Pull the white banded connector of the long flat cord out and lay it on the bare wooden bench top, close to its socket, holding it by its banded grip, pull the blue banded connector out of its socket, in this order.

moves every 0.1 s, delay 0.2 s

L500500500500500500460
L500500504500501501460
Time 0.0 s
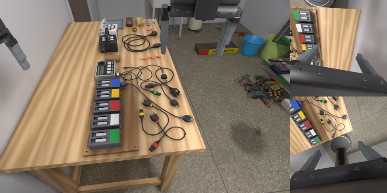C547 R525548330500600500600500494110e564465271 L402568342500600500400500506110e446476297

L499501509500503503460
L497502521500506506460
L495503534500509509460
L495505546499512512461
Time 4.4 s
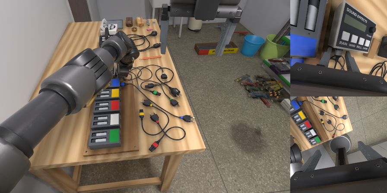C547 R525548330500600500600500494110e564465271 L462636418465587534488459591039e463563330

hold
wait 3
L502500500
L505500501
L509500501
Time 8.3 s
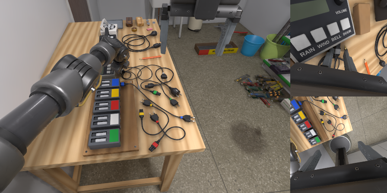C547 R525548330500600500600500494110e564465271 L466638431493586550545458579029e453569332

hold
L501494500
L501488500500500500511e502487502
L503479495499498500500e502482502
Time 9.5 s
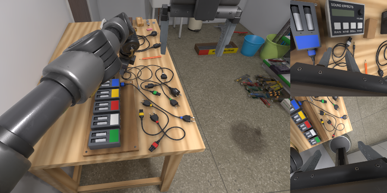C547 R525548330500600500600500494110e563465271 L472624409472592527510475596040e474548327

L505494476494488502500e499495500
L503497486e499499500
L502499494498498501500e499500501
L500500498499499500500e498500501
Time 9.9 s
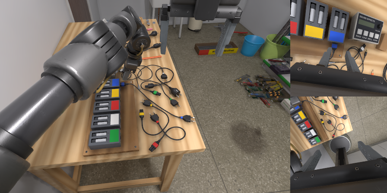C547 R525548330500600500600500494110e564465271 L475620396465593511489485598040e475545326

L499500499e500499501
hold
hold
L499505500
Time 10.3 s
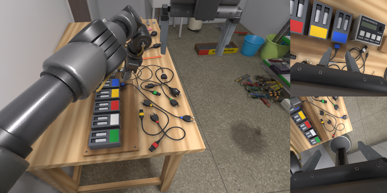C547 R525548330500600500600500494110e564465271 L475620395465593509488486598040e475545327

L498512500
L495520500499499500500
L494524500
L494523501
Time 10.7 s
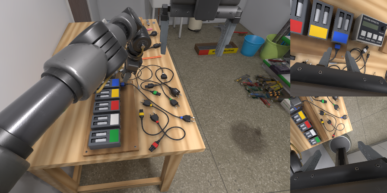C547 R525548330500600500600500494110e564465271 L475622395465593509488486598040e474547327

L496518501
L497513501
L497511500
L498507500
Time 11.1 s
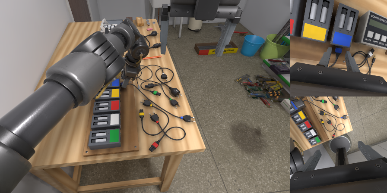C547 R525548330500600500600500494110e564465271 L472632395464593508487486598040e472553328

hold
hold
L500500500500500500460
hold
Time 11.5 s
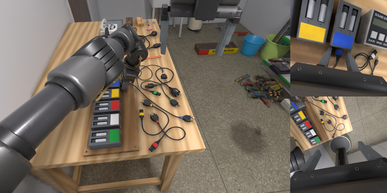C547 R525548330500600500600500494110e564465271 L472634396464593508487486598040e472555328

hold
hold
hold
hold
hold
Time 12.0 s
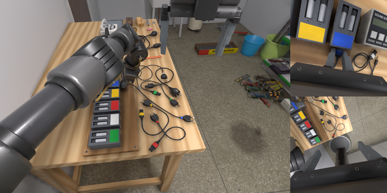C547 R525548330500600500600500494110e564465271 L472634396464593508487486598019e472555328

hold
L503499500
L506499500
L509499500
L512499501
L515499501
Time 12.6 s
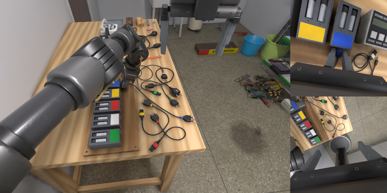C547 R525548330500600500600500494110e564465271 L472634396464593508487487598019e472556328

L518499501e496508501
L519499501e498507501
L513499501
L503500500
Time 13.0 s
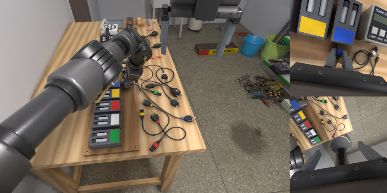C547 R525548330500600500600500493110e564465271 L477635396464593508488487598019e470558328

L498500500
hold
hold
L500499500
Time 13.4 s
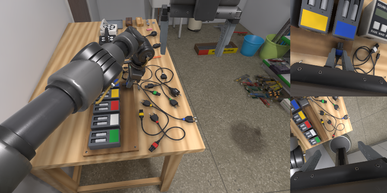C547 R525548330500600500600500494110e564465271 L478635396465593508487487598019e471559328

L501499500
L501500501500501500500
L501500503500504500500
L502501506500509500500
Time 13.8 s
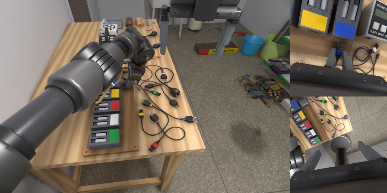C547 R525548330500600500600500494110e564465271 L478634397464593508488487598019e470559328

L505501510501514500500
L505501511501516500500
L504501510501514500500
L503503506500509500500
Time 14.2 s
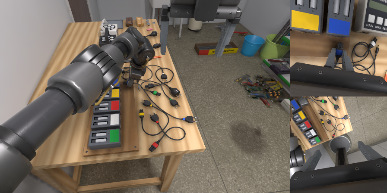C547 R525548330500600500600500494110e564465271 L479635400466593515504486599019e469561328

L502505503
L501505501500501500510
hold
hold
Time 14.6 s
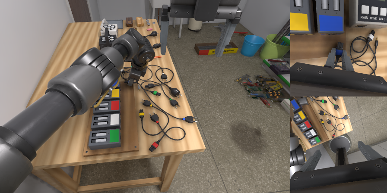C547 R525548330500600500600500494110e564465271 L480637402468593517512486598019e468563328

hold
hold
hold
L500493500
L501485500500500500540e500491501
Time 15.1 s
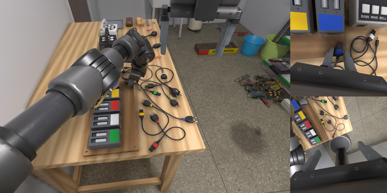C547 R525548330500600500600500494110e564465271 L480637402468593517513486598029e469563329

L502474499500500500540e500484501
L504466497500500500540e503477501
L507458496500500500536e506471499
L508457494e508469497
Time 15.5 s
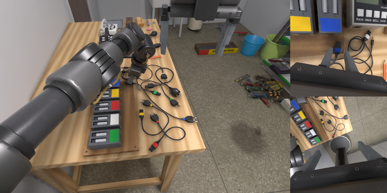C547 R525548330500600500600500494110e564465271 L481627401468593518513486598049e469557329

L507466495e506476497
L505477496
L502490498
hold
